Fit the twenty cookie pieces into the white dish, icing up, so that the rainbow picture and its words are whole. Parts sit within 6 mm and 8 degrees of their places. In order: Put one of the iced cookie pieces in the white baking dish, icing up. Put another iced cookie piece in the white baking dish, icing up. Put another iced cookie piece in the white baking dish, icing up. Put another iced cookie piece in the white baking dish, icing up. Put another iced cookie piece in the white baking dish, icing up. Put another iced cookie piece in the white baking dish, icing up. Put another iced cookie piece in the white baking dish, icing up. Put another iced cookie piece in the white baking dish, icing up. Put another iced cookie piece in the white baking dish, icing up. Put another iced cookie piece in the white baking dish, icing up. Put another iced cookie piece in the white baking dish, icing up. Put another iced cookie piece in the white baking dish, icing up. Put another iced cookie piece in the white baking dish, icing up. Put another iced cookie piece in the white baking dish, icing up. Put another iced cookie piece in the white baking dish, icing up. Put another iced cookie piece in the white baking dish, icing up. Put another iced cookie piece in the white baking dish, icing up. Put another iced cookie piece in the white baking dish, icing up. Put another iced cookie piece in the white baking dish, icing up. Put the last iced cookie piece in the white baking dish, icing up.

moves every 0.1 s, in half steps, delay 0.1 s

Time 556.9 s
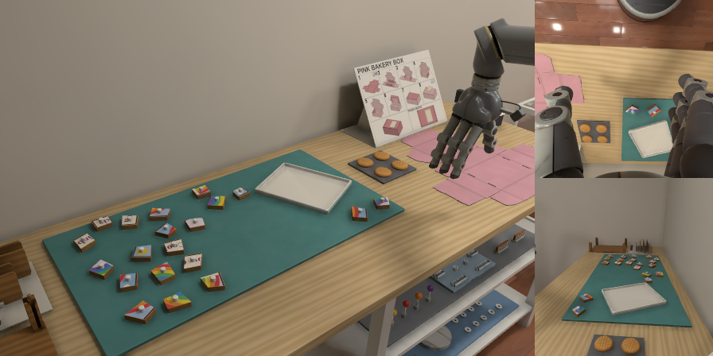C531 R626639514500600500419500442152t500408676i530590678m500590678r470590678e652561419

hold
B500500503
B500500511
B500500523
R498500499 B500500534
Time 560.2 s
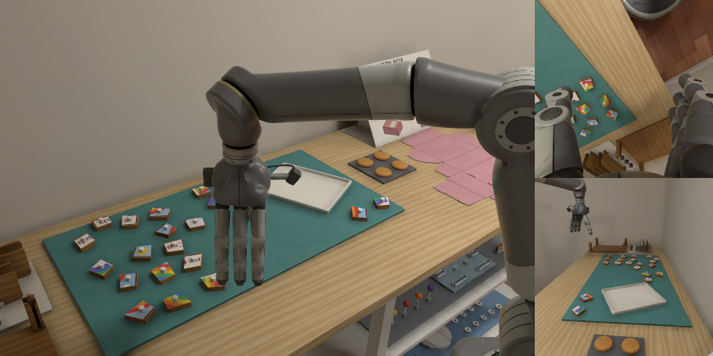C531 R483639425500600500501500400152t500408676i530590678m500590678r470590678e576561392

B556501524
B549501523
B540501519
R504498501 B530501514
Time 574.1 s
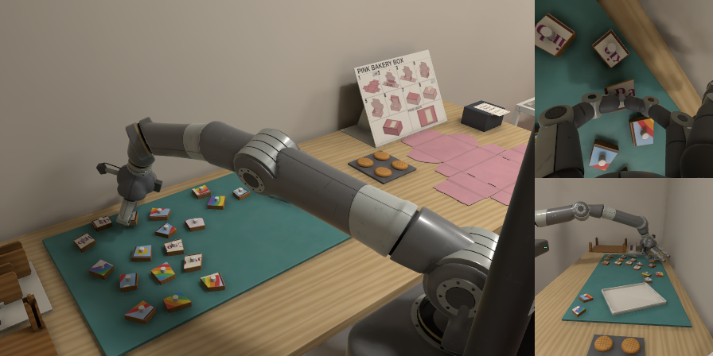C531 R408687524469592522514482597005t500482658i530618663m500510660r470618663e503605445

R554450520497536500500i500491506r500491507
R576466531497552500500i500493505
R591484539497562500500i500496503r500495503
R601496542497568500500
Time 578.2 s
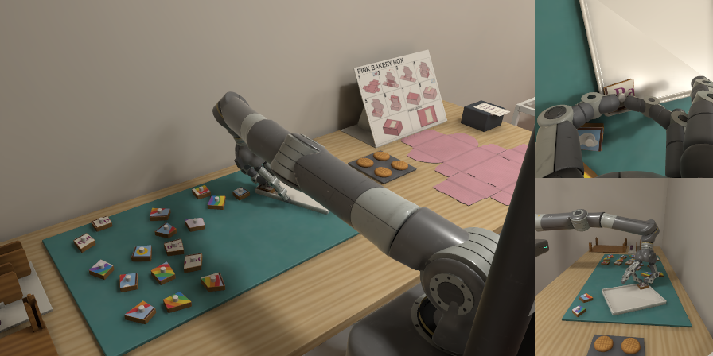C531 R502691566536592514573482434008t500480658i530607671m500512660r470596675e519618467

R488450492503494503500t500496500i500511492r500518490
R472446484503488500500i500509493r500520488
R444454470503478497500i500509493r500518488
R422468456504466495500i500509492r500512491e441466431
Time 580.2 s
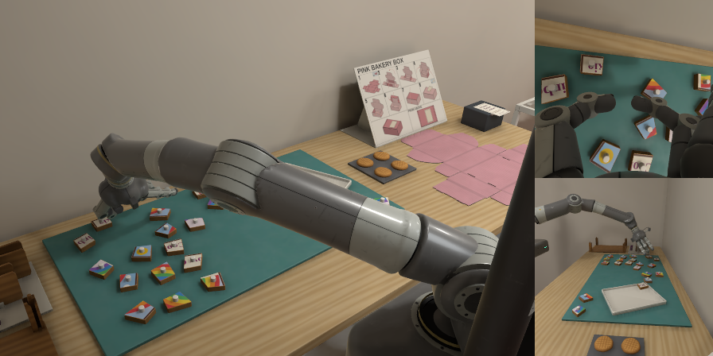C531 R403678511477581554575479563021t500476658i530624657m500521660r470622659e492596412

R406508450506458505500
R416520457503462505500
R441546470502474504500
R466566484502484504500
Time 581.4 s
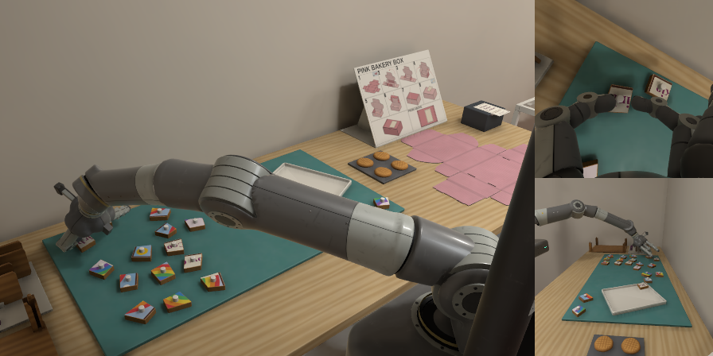C531 R383690500458578547553478582020t500477658i530624657m500520660r470622659e490605415

R500522500t500505500m500495500
R500512500t500504500m500495500r500503497
Rt500503500m500495500
Rt500503500m500495500
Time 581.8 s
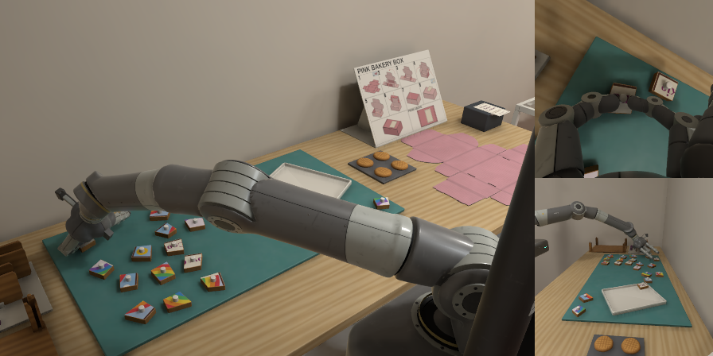C531 R383693500458578547553478582008t500482658i530624657m500513660r470621660e489607415

R502504501t500503500m500495500
Rt500504500m500500499
Rt500500499m500497498
R502502501t500501498i500497503m500494496r500502498
R502486501t500502498i500493506m500490495r500497502
R502468501i500493506r500494505
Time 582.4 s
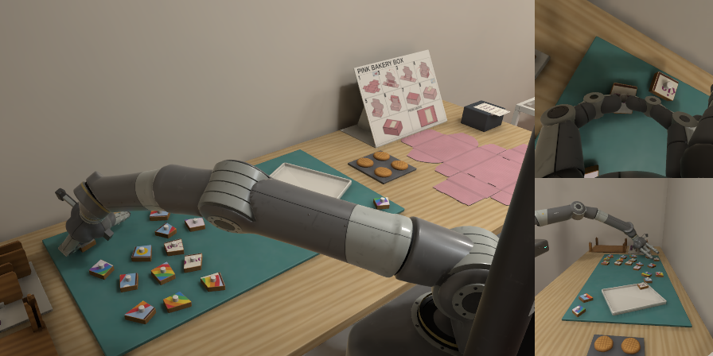C531 R383693500458578547553479582005t500484657i530623658m500512660r470620661e489606415

R514448502500496500500t500503499i500492506m500494497r500493505
R533442508500492500500t500502499i500492506m500497499r500497502
R561452515500488500500i500492506m500497498r500499500
R585468518498482499500t500503498i500492505m500496498r500497502
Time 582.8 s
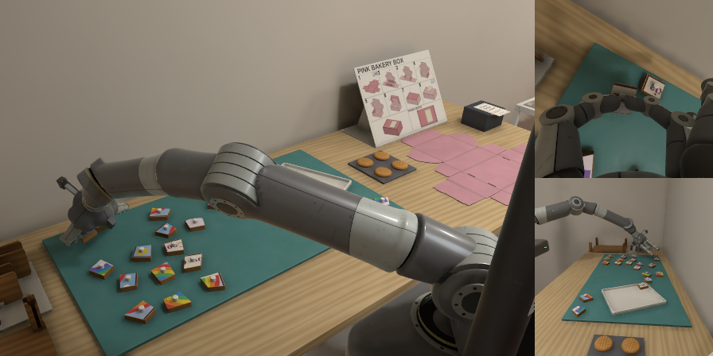C531 R388683501456577546549478584005t500483658i530613666m500511660r470612667e494591416

R602482519498478499500t500504498i500493504m500495497r500494504
R612492520497476500500t500504497i500494504m500494497r500492505e587404570
R606500521497476500500t500505497i500492504m500493496e591426576
R596500520500478500500i500493504r500495503e589444574
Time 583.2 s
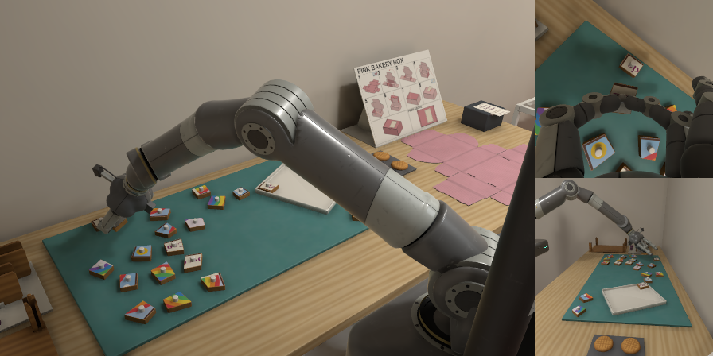C531 R410679505449578538535479591005t500483658i530605671m500511660r470606671e512570429

R589500519498480499500t500506497m500492496r500495503e589458571
R585500518497480500500i500495502e589468569
R586500519497480500500e588476566
R586500519498482499500e591482560
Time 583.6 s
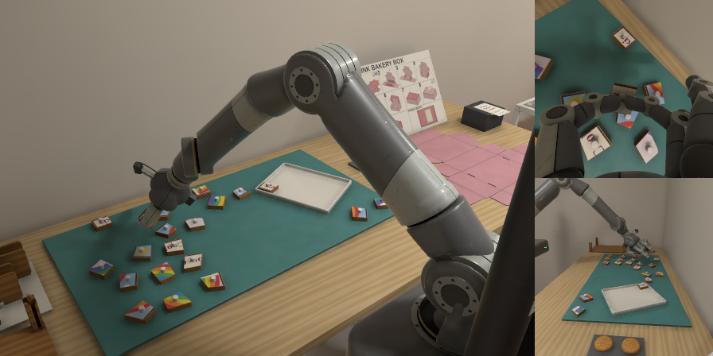C531 R430680509444578529520478596005t500483658i530597675m500511660r470600674e532562444

R591500520497480500500e590486554
R595500521497478500500e588488545
R604500524499478502500e583490535
R614502524497476500500
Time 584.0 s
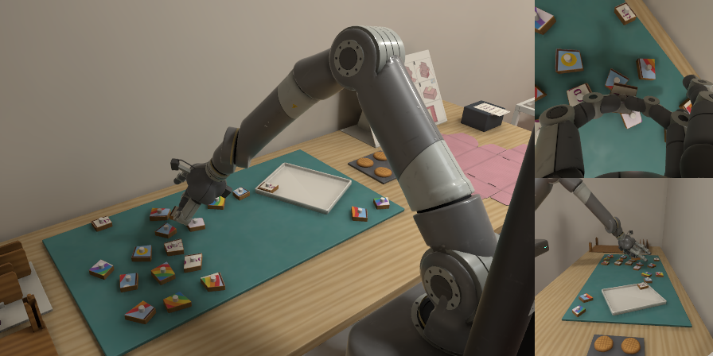C531 R450679513441578521505478597005t500483658i530595676m500511660r470600675e551559454

R617502524497474500500
R611510525497474500500
R590522522497480500500
R559538514497488500500
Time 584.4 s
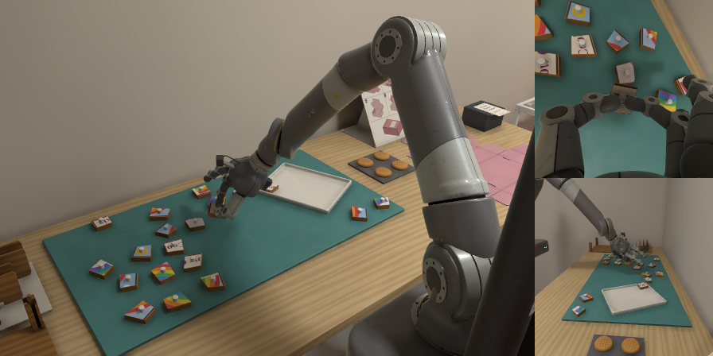C531 R474680518438578509487478597005t500483658i530595676m500511660r470600675e567559460

R530534508499494502500
R511518502
R504504501498500499500t500504497i500499500m500495498
Rt500503498i500503499m500497499r500502499
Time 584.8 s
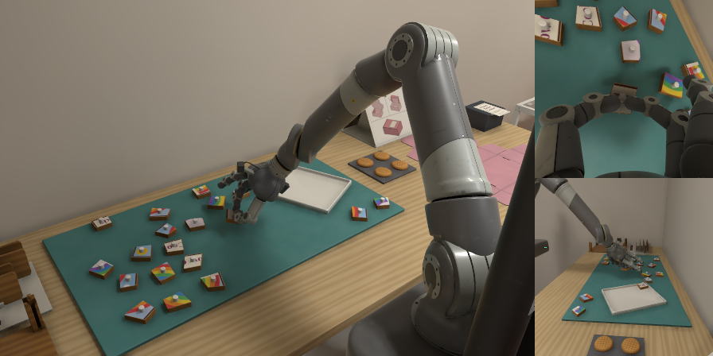C531 R480686519437577506482479596005t500483658i530595676m500511660r470600675e570562464

Ri500507497r500504497
R502506501i500509496r500505497
R501514498496500502500i500507496r500504497
R500524500493500502500
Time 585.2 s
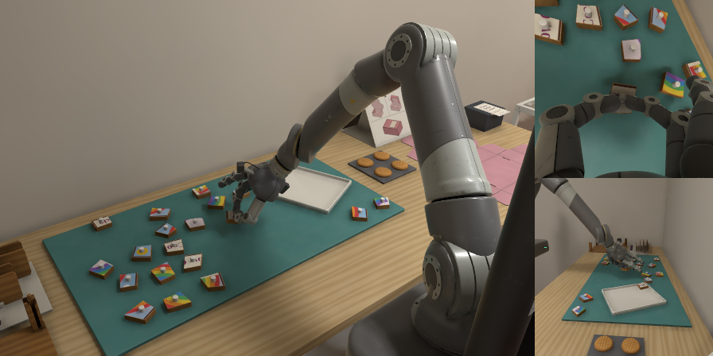C531 R480687519437578505482480596005t500483658i530602673m500511661r470604672e570563465

R502528501i500503498r500502498
R500524500
R500516500
R500510500
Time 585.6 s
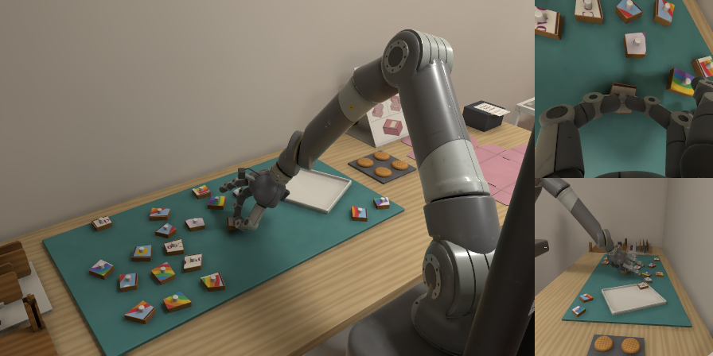C531 R480692519437577503482482597005t500483658i530606671m500511661r470606670e570567468

hold
hold
hold
hold
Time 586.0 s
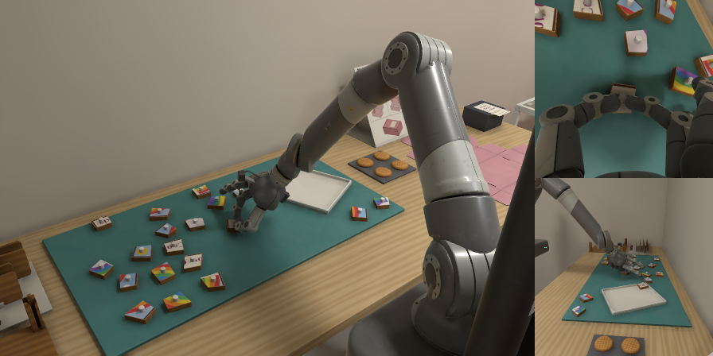C531 R480693519437577503483482597005t500483658i530606670m500511661r470606670e570568468

R500500500502500501500t500501499m500498499
R501500498504500501500t500500501m500499500
Rt500498500m500502500
R500496500t500497500m500503500
R499486502t500495500m500505500
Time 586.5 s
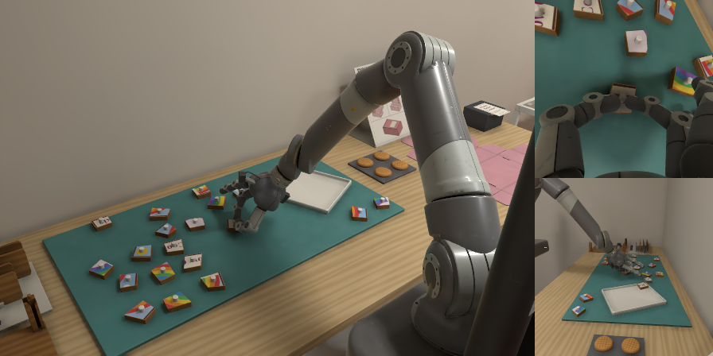C531 R481693519436577505483480596006t500483658i530606670m500512661r470606670e572567468

R500472500496500499500t500493500i500508495m500509500r500508495
R500460500497506495500t500496500i500513492m500507499r500511493
R498454499499516489500i500513491r500514490
R497464495499526483500i500510492r500510492
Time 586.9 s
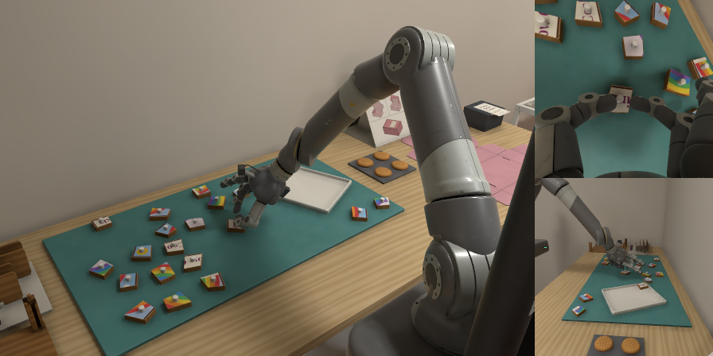C531 R481687520439579506486482597020t500477658i530616664m500520661r470614665e567560461

R495476496498532477500i500505495r500508494e435458438
R496484499497534476500i500505496e429468439
R497490500497536476500e423480442
R496496499494536476500i500505496e421490445
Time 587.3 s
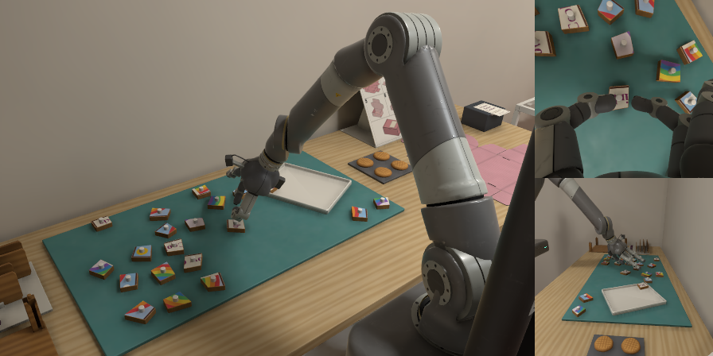C531 R480682519455587517507485599021t500477658i530619662m500521660r470625657e553553448

R496498499494536476500i500505496e421500450
R494500500493538475500i500503497e425510459
R496500502489542472500r500500499e425520470
R496500502486546470500i500502498
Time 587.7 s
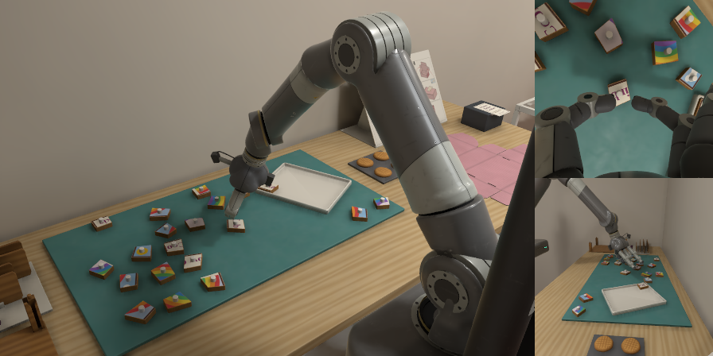C531 R480681519476595521533487594021t500477658i530623659m500521660r470624657e537555439

R496506502484548470500r500501499
R495514503480548472500i500504496r500503497
R497534503483538480500r500503497
R500550503489522488500r500505496
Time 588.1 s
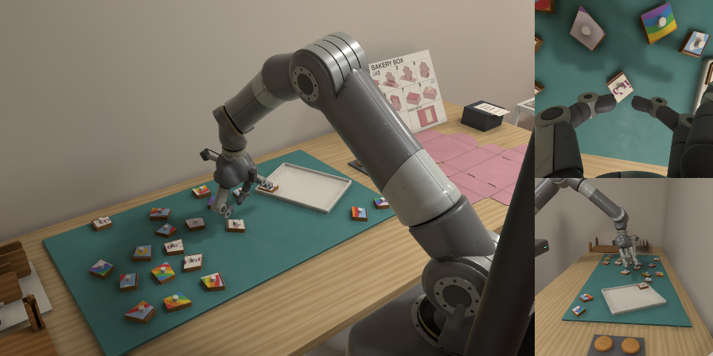C531 R480683519502599512561489578021t500477658i530622659m500521660r470621660e522566439

R502536501495510493500r500503497
R500512500i500503497
Rr500504496
R500500500500500500500i500503497r500503497
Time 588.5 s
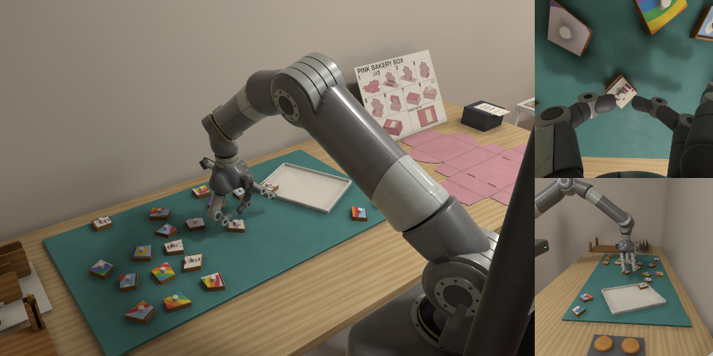C531 R480689519507599508566489574021t500477658i530622660m500521660r470620661e519571441

Ri500505496
R500502500t500503500i500503497m500496500r500504496
R503508500t500505500i500503497m500495500
R504518498m500495500
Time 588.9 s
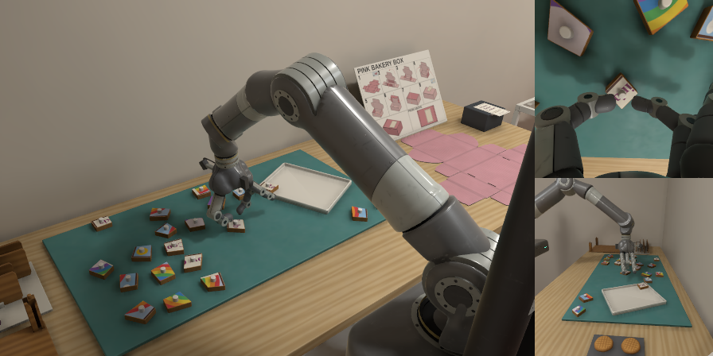C531 R480690519507599508567489574018t500478658i530624658m500519660r470620661e519571441

R504520498t500504500m500495500
R501514498t500503500m500495500
R500508500t500503500m500495500
Rt500504500m500495500
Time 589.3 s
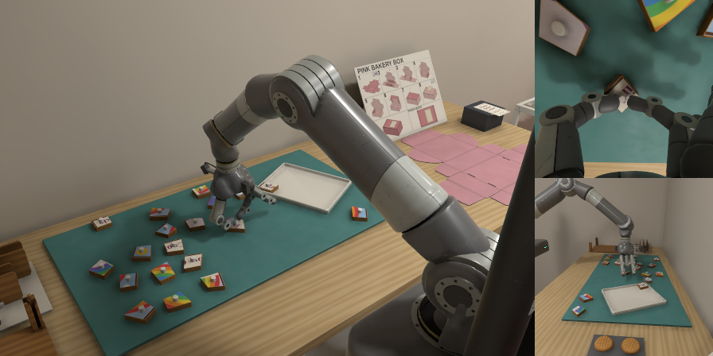C531 R480693519507599508567489574008t500482658i530625657m500513660r470620661e518572442

Rt500504500m500495500
Rt500500499i500499501m500497498
Rt500502498i500495504m500495496r500502498
R501500498i500493506r500499500
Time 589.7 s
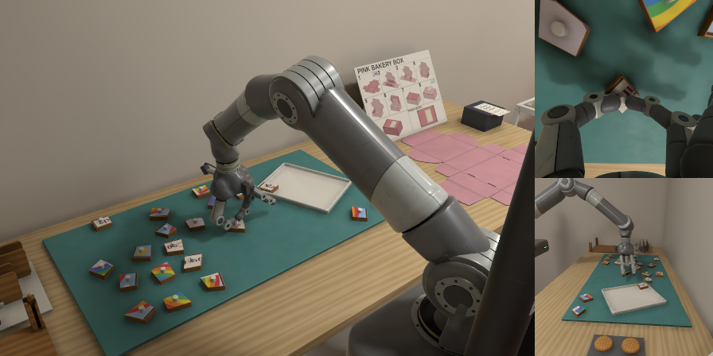C531 R480693519507599508567489574005t500483658i530624657m500511661r470620661e518572442

R501486498t500504498i500492506m500494497r500498501
R502470501i500492506m500493497r500498502
R506456511500494500500t500505498i500492506r500499501
R517448523500484500500t500505497i500492505m500492496r500498501
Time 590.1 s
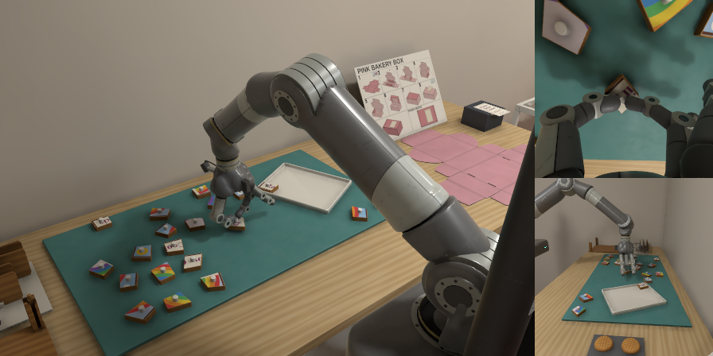C531 R481689519507599508566489574005t500483658i530615664m500511660r470613666e520570441

R536454544497472500500t500506497i500492505r500496503
R552468566497458500500i500492505r500496503
R566484583499448502500i500492505r500495503
R570496587499444502500i500492505r500497502
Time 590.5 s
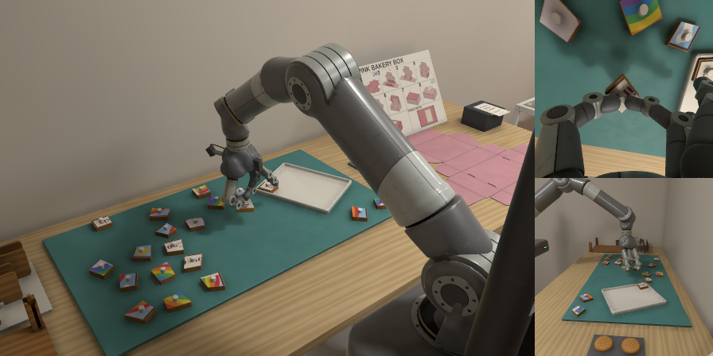C531 R489680531505599509544490589005t500483658i530605671m500511660r470610669e529568449

R572500588499444502500i500492504
R569500589499444502500i500494503r500497501
R567502584497446500500i500496502r500498501
R561506576497452500500i500497501r500497501
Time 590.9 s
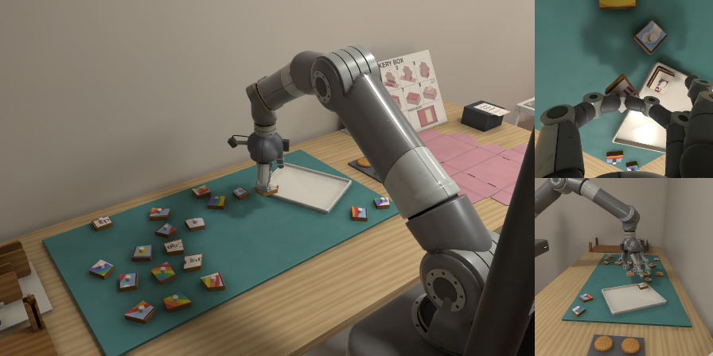C531 R504680551500600508503492600004t500483658i530597675m500511660r470606671e541574463

R542516555500464500500r500495503
R527524534502478501500
R511518515502490501500r500495503
hold
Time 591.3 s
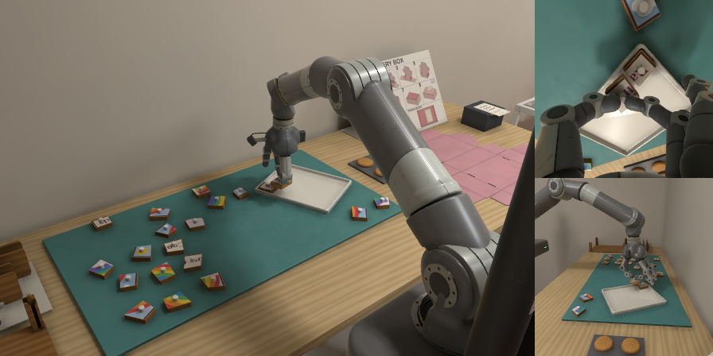C531 R513684562498600507479493598004t500483658i530594676m500511660r470601674e546581470

hold
R498498499501500498500
hold
hold
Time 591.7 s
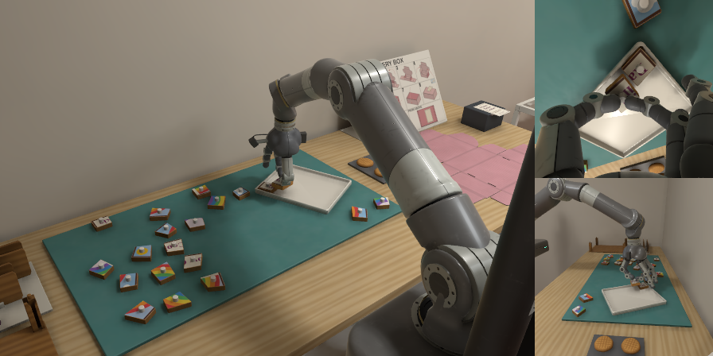C531 R513684562499600507479492597004t500483658i530594676m500511660r470599675e546581470

R500506500494494500500
R499514502490488499500
R500520503491492498500
R500518500
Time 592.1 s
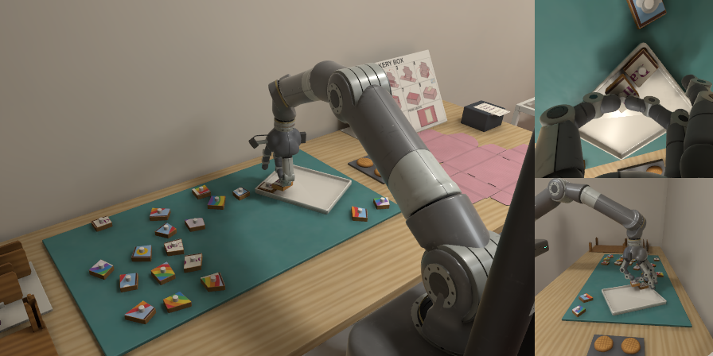C531 R513686562499600503473497596004t500483658i530594676m500511660r470599675e546586473

R498516499
R497516500
R497516500
R497512500
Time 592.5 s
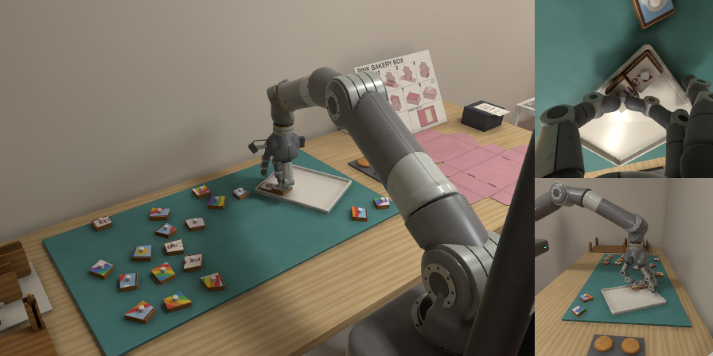C531 R512690562499600502473498596004t500483658i530594676m500511660r470599675e545588474

hold
hold
hold
R500500500502500501500t500505497m500493497
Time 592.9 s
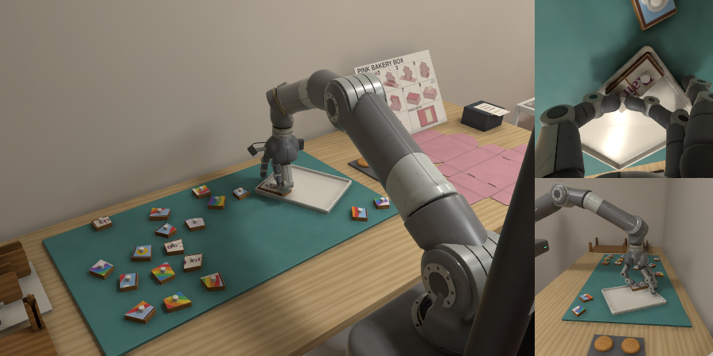C531 R512691562499600502473498596004t500483658i530594676m500511660r470599675e545588474

Rt500502499m500497499
R501498498503500500500t500499500m500501500
R501496498503500500500t500498500m500502500
R500488500500500500500t500496500m500504500
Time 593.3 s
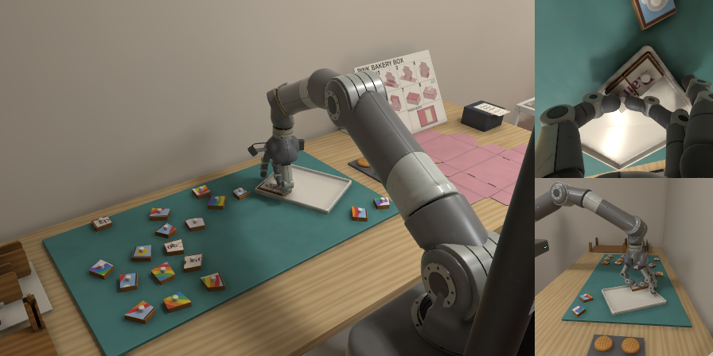C531 R512691562499600504473496596006t500483658i530594676m500512660r470599675e545587473

R498478499497502500500t500492500i500510495m500510500r500508495
R492470491497508500500t500495500i500517491m500508500r500514491
R484464476500518500500i500517491r500519487
R468468454503534500500i500516489r500515489
